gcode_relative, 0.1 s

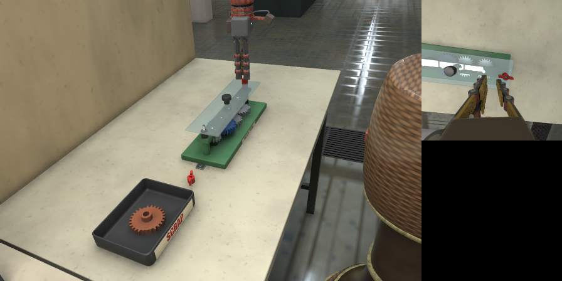R 614 -63 159, 1 -1 -100, 34 -94 1, 23. Base. Camera 83 808 571, 52 -65 -55, -81 -58 -8

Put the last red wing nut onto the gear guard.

G91 G1 X-2.6 Y15.9 Z4.3 A0.1 B0.2 C3.1 S49.7
